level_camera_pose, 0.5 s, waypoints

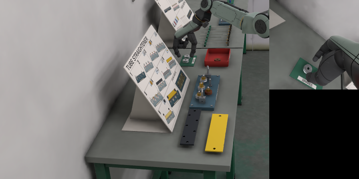R 146 853 1969, 0 100 0, -97 0 25, 24, tips 19 26 149, 20 87 150, 8 52 90, -13 48 79. Base. Camera 1749, -5 46 89, 99 11 0
R537713742500600500403500525024t500500500i500500500m500500500r500500500 B500500500

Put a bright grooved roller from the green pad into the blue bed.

R536719742500600500403500525014t500506500i501492500
